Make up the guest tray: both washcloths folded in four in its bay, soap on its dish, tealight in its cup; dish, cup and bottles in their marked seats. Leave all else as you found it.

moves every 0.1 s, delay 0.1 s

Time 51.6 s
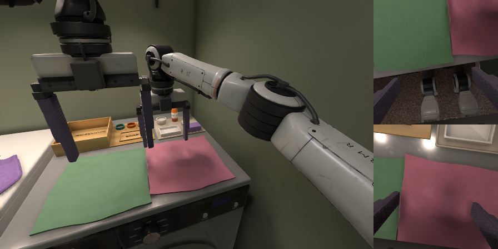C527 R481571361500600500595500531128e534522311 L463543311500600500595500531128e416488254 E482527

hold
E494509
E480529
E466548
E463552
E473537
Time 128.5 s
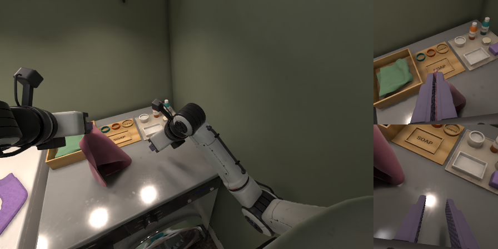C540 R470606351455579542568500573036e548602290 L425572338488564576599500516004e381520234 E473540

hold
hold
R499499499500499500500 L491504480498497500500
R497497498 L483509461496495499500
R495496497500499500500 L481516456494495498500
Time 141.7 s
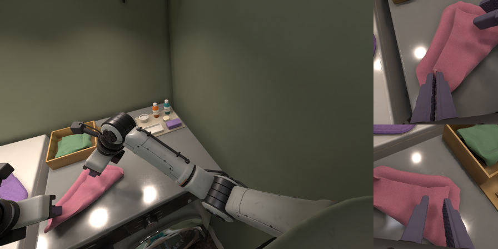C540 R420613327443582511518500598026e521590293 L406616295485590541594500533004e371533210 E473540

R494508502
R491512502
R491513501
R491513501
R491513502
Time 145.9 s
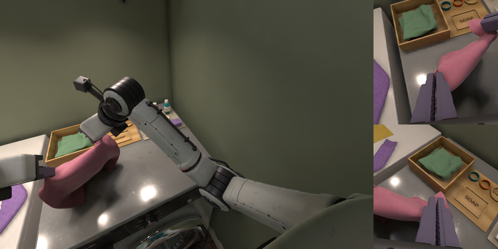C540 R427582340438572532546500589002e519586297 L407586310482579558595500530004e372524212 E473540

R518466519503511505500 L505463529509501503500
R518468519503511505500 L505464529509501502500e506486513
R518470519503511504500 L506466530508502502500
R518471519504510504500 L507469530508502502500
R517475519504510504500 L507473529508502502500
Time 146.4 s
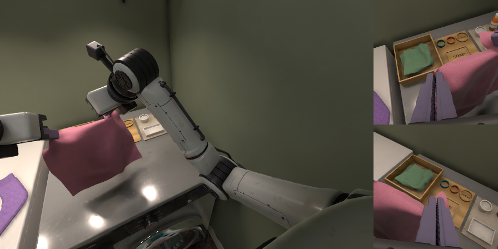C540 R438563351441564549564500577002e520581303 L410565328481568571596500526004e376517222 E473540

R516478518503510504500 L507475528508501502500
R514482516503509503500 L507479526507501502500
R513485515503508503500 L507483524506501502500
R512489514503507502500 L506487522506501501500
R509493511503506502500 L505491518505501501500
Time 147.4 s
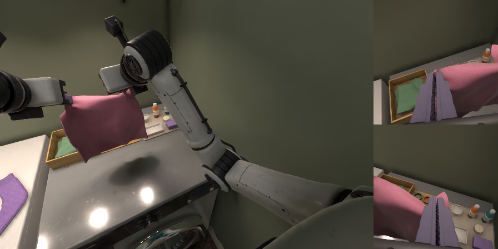C540 R447553361447556564577500564002e522579306 L415553344480556581597500524004e381515231 E473540

hold
hold
hold
R495513510500499500500 L495513510500499500500
R491528517 L491528517
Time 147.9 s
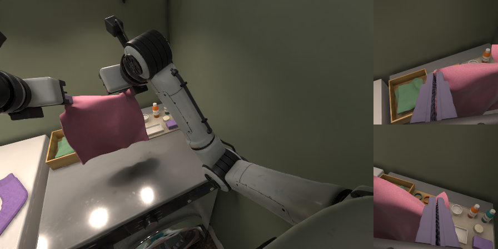C540 R446555363447556564576500564002e522580306 L414555346480556580597500524004e381516233 E473540

R497540506500499500500 L497539506500499500500
R507543487499499499500 L506543487
R515539472498500499500 L514540472498500499500
R518536466497501498500 L518536466496500499500
R518536464496500496500 L518535464495500499500e497509496
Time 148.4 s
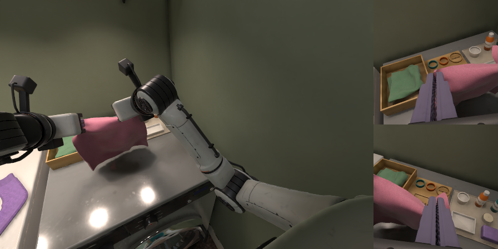C540 R449574357446558562576500565002e530591298 L417575341480558579597500525004e380525233 E473540

R519536464496500496500 L519535463494500499500e498510498
R519535463496500496500e518522474 L519535463494500498500e498511499
R518536466495500496500 L518537466494500498500
R511541478494501495500 L511542478493500498500
R504547492492501493500 L504546492491500498500
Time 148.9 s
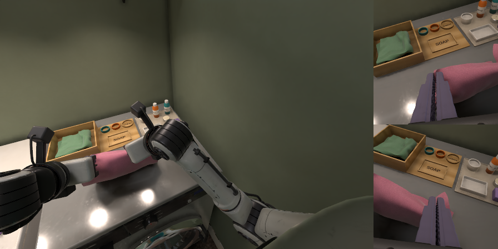C540 R459594338451566557576500565002e541603285 L427594322482566573597500525004e378531232 E473540

R497547507492500493500 L497546506489500498500
R492542516492500493500 L493542515489500497500
R491536518492500493500 L491537518490500497500
R491530516493500495500 L491530516492500498500
R495517509496500497500 L495517509495500498500
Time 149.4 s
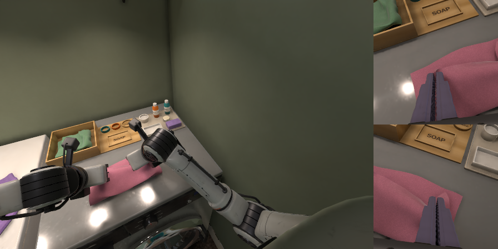C540 R456617343460579546576500565002e540604283 L424617327484579559597500525004e382538238 E473540

L499505503
R500499500
hold
R499501502 L499500502
R493501510499499500500 L498501510499499500500
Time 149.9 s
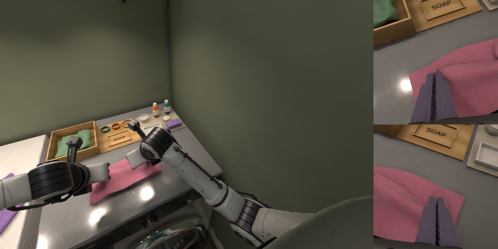C540 R455620345462581545576500565002e539603284 L423620328485581557597500525004e383540240 E473540

R487502518499497499500 L497503518499497500500
R489508516 L497509516499498500500
R494513508500499500500 L498513508
R498509502 L499509502
R500504500
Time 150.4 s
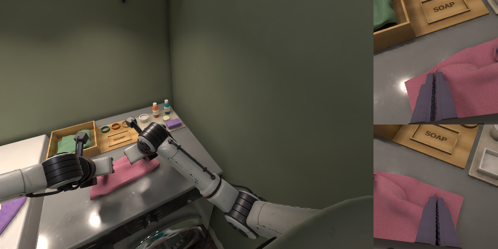C540 R451623351461582543574500567002e535600288 L422623335484582555596500528004e387541244 E473540

hold
hold
R501503501499500499534 L498503499499499500540
R503503502 L496503498499499500540
R508503505 L491503495500500500540
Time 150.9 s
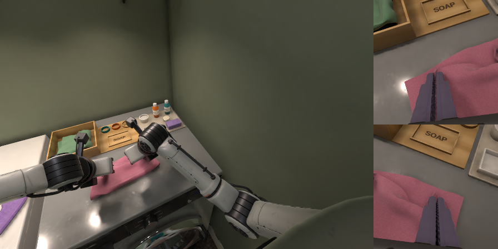C540 R451623352461582542574500568002e535600288 L422623335484582555596500528005e387542245 E473540

R512503506 L487503492500500500540
R513502506 L485502492499500500532
R514498507 L486500492
R512480502500501500500 L494488491499499500500
R511461499501502500500 L504474492e496482496
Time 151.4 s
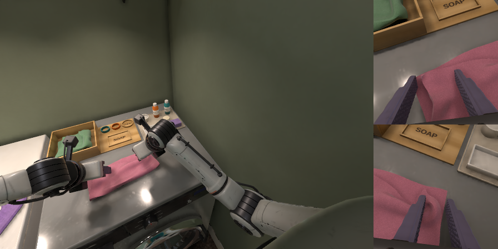C540 R458620354461582542574500567036e540600289 L416621330484582555596500528068e383540239 E473540

R517456506502504501500 L516474493500497500500
R526462517503506502500 L525483495500494500500
R531466525504507503500 L532491497500493500500
R533468528505508503500 L534495498500493500500
R533470528505509503500 L534498497500493500500
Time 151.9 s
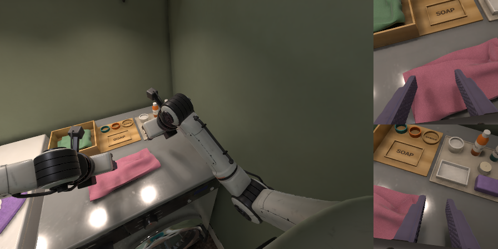C540 R470600362463578550580500560036e541597295 L428612328479582554593500536068e386535244 E473540

R533470528505509503500 L534498498500492500500
R534470528505509503500 L535497498500492500500
R532472526504508503500 L532498498500493500500
R519483516503505502500 L520499498500496500500
R506494505
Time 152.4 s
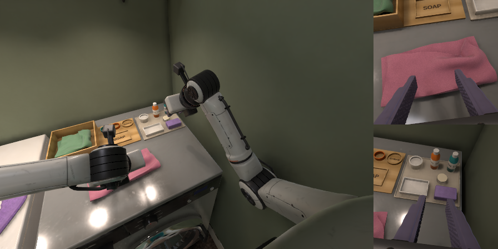C540 R487585376467571562588500547036e547593301 L446611326472582550588500548068e399537257 E473540

hold
hold
hold
hold
L493512511500497500500
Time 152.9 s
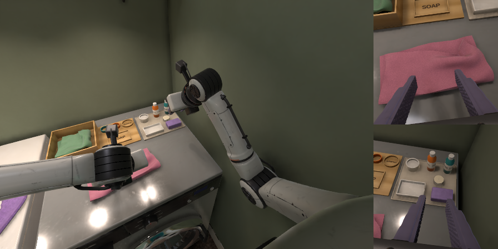C540 R488585377467571563589500546036e548593302 L446611326472582550587500549068e401537258 E473540

L486523521500495500500
L487525521
L490521516500499500500
L492519512500499500500
L494517510
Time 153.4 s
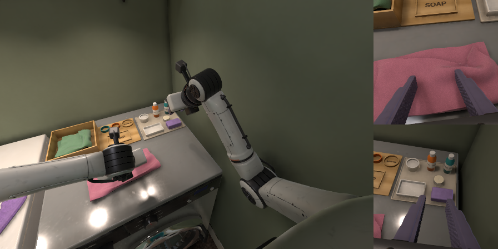C540 R488585377467571563589500546036e548593302 L441622335469582548585500553068e404543260 E473540

L496511506
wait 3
L498508500499500500490
L498508500499500500490
L498508500499500499490
hold
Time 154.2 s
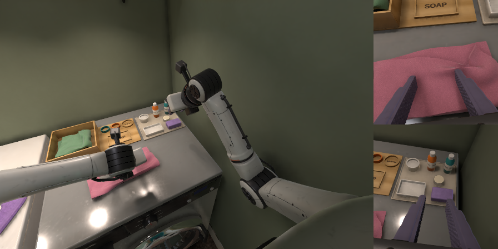C539 R487584377467570563589500546036e548593302 L439624338469581549584500554068e405544261 E473540

L499509499499500500490
L499508499499500500490
L499508499499500499490
L499508498499500499490
L499509498499500499490
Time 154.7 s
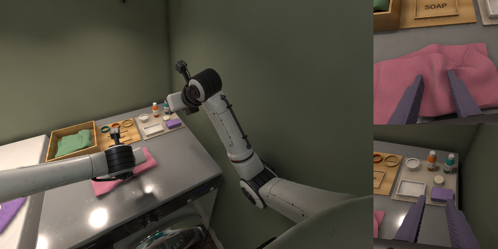C540 R487584377467570563589500546036e547593302 L439624338469581550584500553043e404544261 E473540

L500509498498500500490
L500508498498500500490
L500509498498500499490
L500509498499500499490
L500508498499500499490
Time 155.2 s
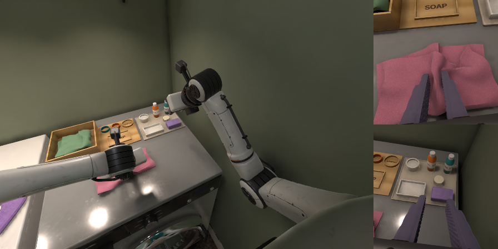C540 R487584377467570563589500546036e548593302 L439624338469581549584500554021e405544261 E473540

L499508498498500499492
L499508497498500499493
L498508497498500500495
hold
L498506497
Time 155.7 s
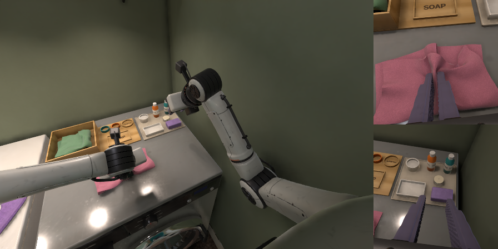C540 R487584377467570563589500546036e548593302 L440624338469581550585499553008e405544261 E473540

L498496498
L497483499
L497472501
L499471502
L500482501
